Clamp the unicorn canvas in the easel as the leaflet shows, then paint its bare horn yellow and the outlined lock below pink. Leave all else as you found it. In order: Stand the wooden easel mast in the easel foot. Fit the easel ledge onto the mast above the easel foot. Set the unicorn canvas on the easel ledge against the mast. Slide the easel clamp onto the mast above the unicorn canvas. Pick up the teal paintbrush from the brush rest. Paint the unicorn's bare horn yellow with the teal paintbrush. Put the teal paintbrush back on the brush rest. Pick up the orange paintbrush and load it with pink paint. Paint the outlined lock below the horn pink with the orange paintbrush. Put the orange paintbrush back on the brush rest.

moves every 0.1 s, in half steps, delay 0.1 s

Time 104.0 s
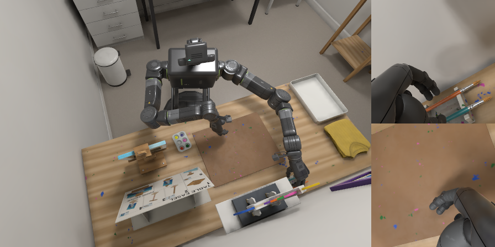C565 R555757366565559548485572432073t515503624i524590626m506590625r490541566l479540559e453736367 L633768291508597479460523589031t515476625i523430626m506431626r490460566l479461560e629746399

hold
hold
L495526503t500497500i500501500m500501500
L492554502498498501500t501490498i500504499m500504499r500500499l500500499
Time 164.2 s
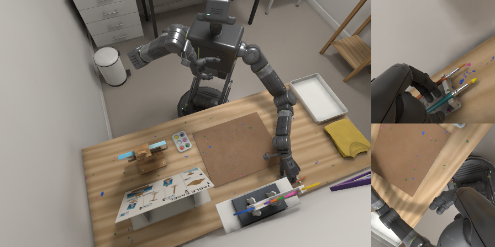C565 R528677396595528514475595481073t515503624i524590626m506590625r490541566l479540559e440690428 L630779297513597480458524588021t515471624i524435626m506435625r490459562l478460556e641751402

L499488503r500500502
L498472501r500500502l501500502e507486496
L500452500498500501500r500500502e506480491
L498436501
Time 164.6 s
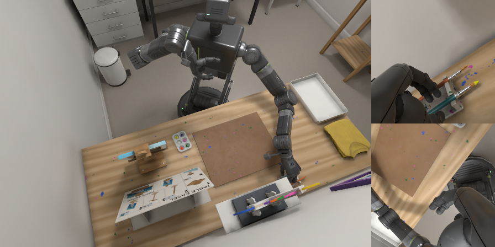C565 R528677396595528514475595481073t515503624i524590626m506590625r490541566l479540559e440690428 L630776296513597480458524588021t515471624i524435626m506435625r490459564l478460558e641750401

L499444503r500501501l500500501
L499468503r500501501
Lm501501500
hold
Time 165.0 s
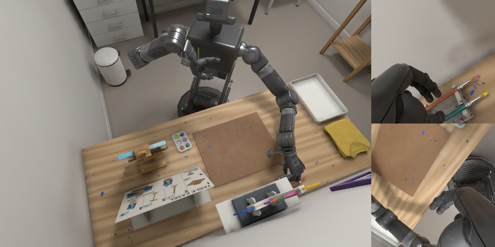C565 R528677396595528514475595481073t515503624i524590626m506590625r490541566l479540559e440690428 L630768296513597479458524588021t515471624i524435626m506435625r490460566l478460560e642747400

hold
L507492481502500503500t500502500i500499500m500498500
L517488462504498507500
L523490449503498510500t500505500i500496500m500495500
L520496453502498508500
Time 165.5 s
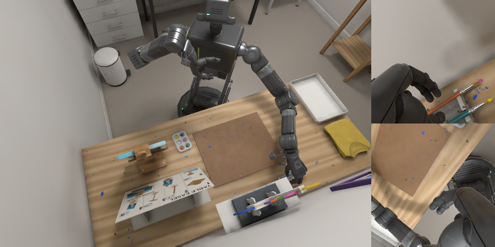C565 R528677396595528514475595481073t515503624i524590626m506590625r490541566l479540559e440690428 L632767292511598481457522588023t515472624i524434626m507434625r490460566l478460560e639746396

L515496470
hold
hold
hold
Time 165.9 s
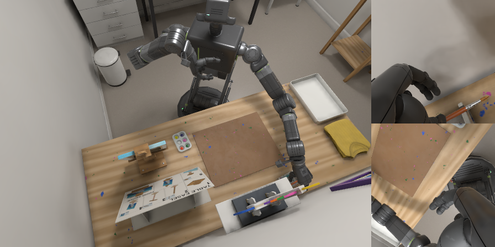C565 R528677396595528514475595482073t515503624i524590626m506590625r490541566l479540559e440690428 L635767286507598482456519588031t515476624i524431626m507430625r490460566l478460560e634744391

hold
L501528502500498500500t500497500i500503500m500501500
L501556502t501493499i499505499m499503499r500500499l500500499
L499564503501498502500t500497500m500503500r500499500l500501500
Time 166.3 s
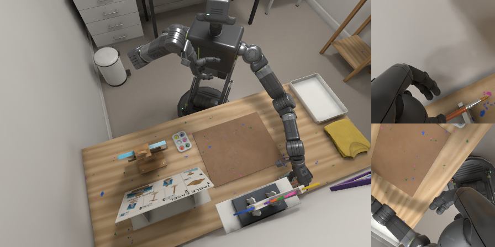C565 R528677396595528514475595481073t515503624i524590626m506590625r490541566l479540559e440690428 L635768286508598482455519587030t515476624i524431626m507430625r490460566l478460560e634745392

L499546503t500496500i500504500m500505500r500500501
L499524503m500504500r500500501
Lt500496499i500502499m500501499r500500499l501500500
Lt500499500i500501500m500501500r500500499
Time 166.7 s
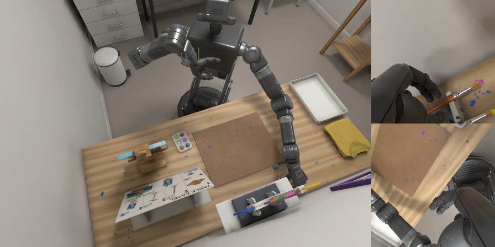C565 R528677396595528514475595481073t515503624i524590626m506590625r490541566l479540559e440690428 L635779286507598483455518587019t515470624i524437626m506436625r490460566l478461560e633748393

Lt500498500i500502500m500502500
Lt500494498i500503499m500504499r500500498l500499498
Lt500501500i500499500m500501500r500500501l500499500
L498494504499500498500r500500501l500500501
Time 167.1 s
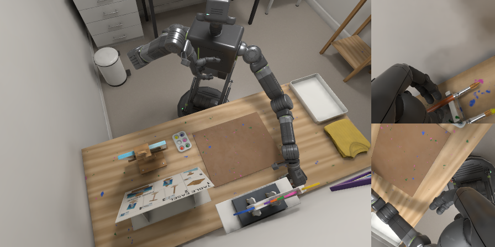C565 R528677396595528514475595481073t515503624i524590626m506590625r490541566l479540559e440690428 L635779286507598483455519587011t515465623i524440625m506438624r490460565l479461558e633749393

hold
hold
hold
Lt500496500i500505500m500504500
hold
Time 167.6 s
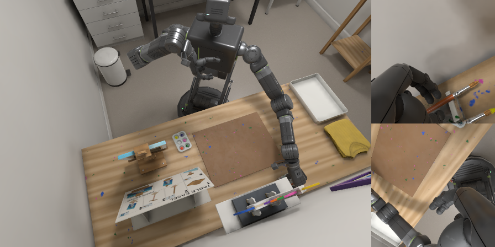C565 R528677396595528514475595481073t515503624i524590626m506590625r490541566l479540559e440690428 L635779286508598482455519587017t515469624i524437625m506438625r490460566l479461560e633749393

Lt500496500i500505500m500505500
Lt500496500i500505500m500505500
Li500505500m500505500
Lt500501500i500506500m499500500
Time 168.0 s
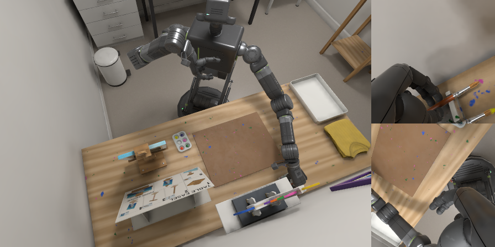C565 R528677396595528514475595481073t515503624i524590626m506590625r490541566l479540559e440690428 L635779286508598482455519587006t515465624i524444626m506443625r490460566l479461560e633749393

Lt500497499i499502499m500501499
Lt500492497i499503498m500503498r500500498l500500498
Lt501489497i499503498m500505498r500500497l501500497
Lm500504498r500500497
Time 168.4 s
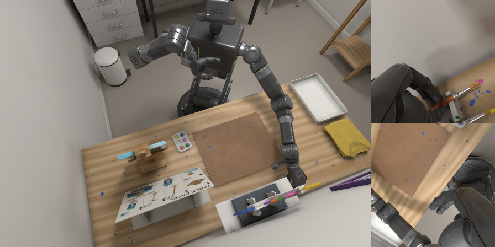C565 R528677396595528514475595481073t515503624i524590626m506590625r490541566l479540559e440690428 L635779286508598482455519587005t515464624i524445625m506444625r490460565l479461559e633749393

Li499504498r500500497l501499497
Li499505498r500500497
Lr500500497l500500498
Lr500500497l500500498
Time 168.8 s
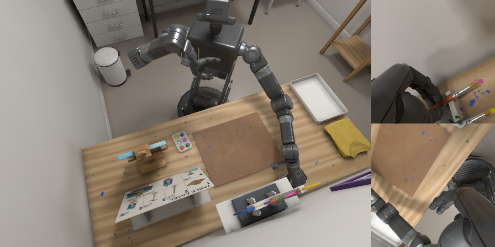C565 R528677396595528514475595481073t515503624i524590626m506590625r490541566l479540559e440690428 L635779286508598482455519587004t515464624i524445625m507444625r490460561l479460555e633749393

hold
L498492504r500499497l500499498
L495468510
L489442521498502501500
L477428540498506501500r499499499l500499499
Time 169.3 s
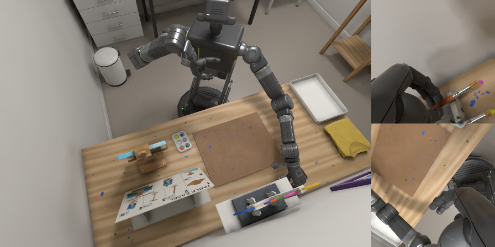C565 R528677396595528514475595481073t515503624i524590626m506590625r490541566l479540559e440690428 L634776287508598482455519587004t515464624i524445625m507444625r491459557l479459552e634748394

L465430558497510502500e545486531
L455434572497512502500e551484537
L449436578497514502500r500499499
L441440580497516502500
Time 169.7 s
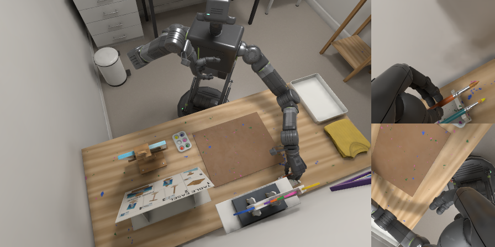C565 R528677396595528514475595481073t515503624i524590626m506590625r490541566l479540559e440690428 L627762298505598479461521589004t515464624i524445625m507444625r490458557l478458552e642745399

L437440581497516502500
L433442578497518502500
L430442573498518501500
L425446569497520499500
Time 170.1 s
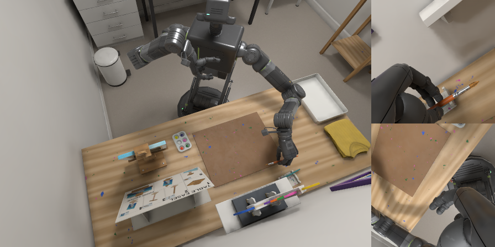C565 R528677396595528514475595481073t515503624i524590626m506590625r490541566l479540559e440690428 L614750314502597475471524593004t515464624i524445625m507444625r490458556l478458551e650742405

L418450566497522499500
L411456561498526497500
L407458554499526494500
L401464549499528491500
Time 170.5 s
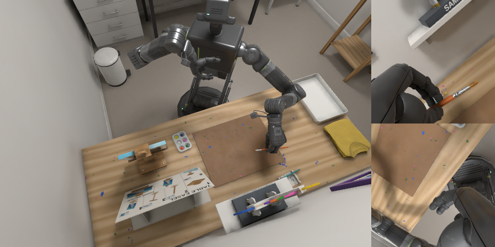C565 R528677396595528514475595481073t515503624i524590626m506590625r490541566l479540559e441690428 L597741326500596473487527596004t515464624i524445625m507444625r490458556l478458551e649741404

L398472543497530488500
L395480538497530483500
L393488532496530482500
L395494524496532479500
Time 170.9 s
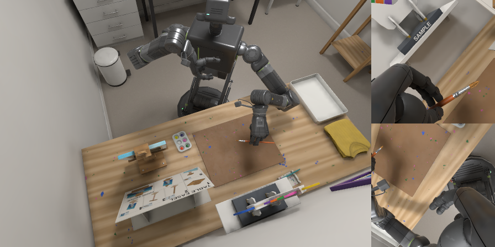C565 R528677396595528514475595481073t515503624i524590626m506590625r490541566l479540559e441690428 L577736334504596471509528595004t515464624i524445625m507444625r490458556l478458551e639742395

L399502519495532477500
L404506516493530476500
L406512515493528476500
L410516513492528475500e441496473
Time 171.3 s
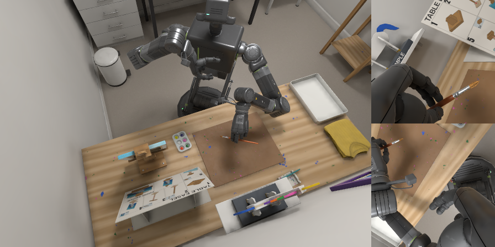C565 R528677396595528514475595481073t515503624i524590626m506590625r490541566l479540559e441690428 L557737337513593466534528590004t515464624i524445625m507444625r490458556l478458551e625743385

L413520511492528475500t502491497i499504499m499505498r500499500l500500499
L417522510489526474500
L417526510489526474500
L420528511487526475500
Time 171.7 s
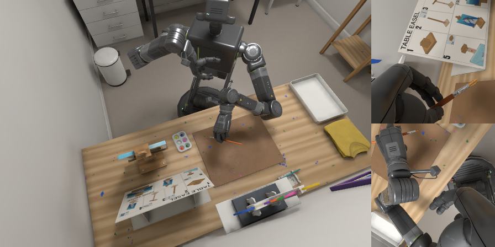C565 R528677396595528514475595481073t515503624i524590626m506590625r490541566l479540559e441690428 L540742338523587457555525580004t516464624i524444626m506445625r490457556l478458551e613743380

L425530511487528475500
L425530511487528475500
L426532512487526475500
L427534514485526476500i499505498m500503499
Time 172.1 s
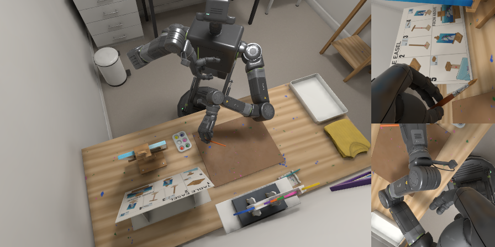C565 R528677396595528514475595481073t515503624i524590626m506590625r490541566l479540559e441690428 L524748339529578445573520566004t516464624i524444626m506445625r490457556l478458551e602744378

L427536514485526476500e457500495
L429536515485526476500
L430538516485528476500
L433542520484528477500
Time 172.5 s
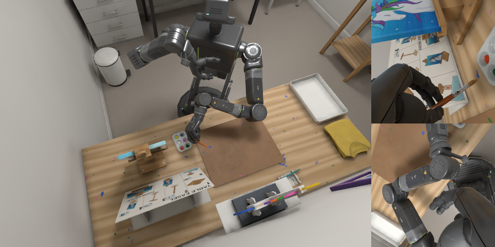C565 R528677396595528514475595481073t515503624i524590626m506590625r490541566l479540559e441690428 L509755341530567432586511549004t516464624i524444625m506444625r490457556l478458551e592744377

L437538520486526481500
L457524514490516487500
hold
hold
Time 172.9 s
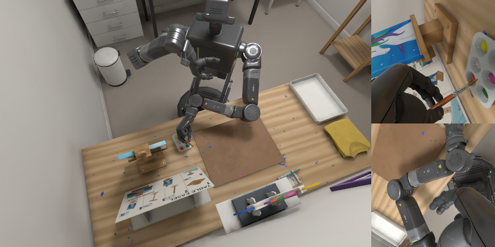C565 R528677396595528514475595481073t515503624i524590626m506590625r490541566l479540559e441690428 L498762344527557422593504536004t516464624i524444625m506444625r490457556l478458551e584745378

L503498501
hold
L501506502503504498500
L501520502506508491500
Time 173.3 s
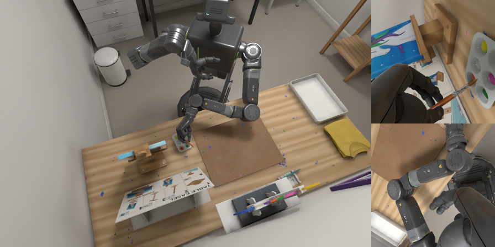C565 R528677396595528514475595481073t515503624i524590626m506590625r490541566l479540559e441690428 L498762344527557423593504536004t516464624i524444625m506444625r490457556l478458551e584746378

L501528502506508491500
L501528502503506493500
L500522500
L502516496
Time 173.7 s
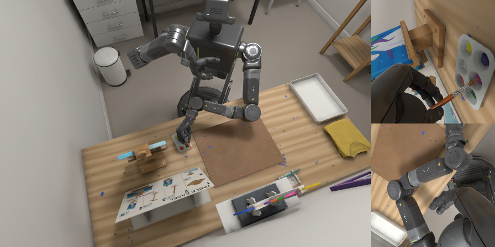C565 R528677396595528514475595481073t515503624i524590626m506590625r490541566l479540559e441690428 L498767344526558423595498531004t516464624i524444625m506444625r490457556l478458551e585746378

L502508496
hold
hold
Lt500491497m500504498
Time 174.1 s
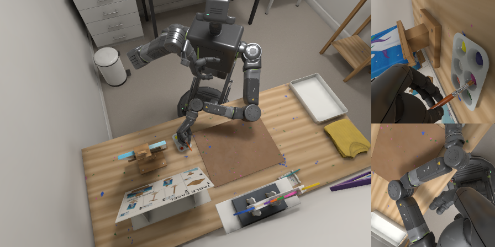C565 R528677396595528514475595481073t515503624i524590626m506590625r490541566l479540559e441690428 L499769343526558423595498531004t516464624i524444625m506444625r490457556l478458551e586747378

hold
hold
hold
L501498502
